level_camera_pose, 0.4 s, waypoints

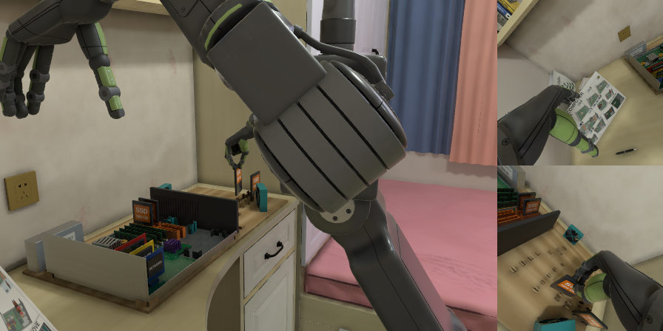R -42 363 1426, 0 100 0, -96 0 27, 2, tips 15 38 124, 24 54 125, 6 55 125, -9 40 58, -21 40 53. L -206 56 500, 0 100 2, 96 0 -27, 96, tips 15 12 123, 21 -106 124, 4 -106 125, -13 -107 122, -28 -104 102. Base. Camera 531, 0 25 97, 100 1 0
R490591606500600500404500527002t500500500i500500500m500500500r500500500l500500500 L449514375500600502596500473096t500500500i500500500m500500500r500500500l500500500 B500500500

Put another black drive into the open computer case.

R473578584499600504403500475000t503518492i498491496m499491496r499501499 L448514375500600502596500473096
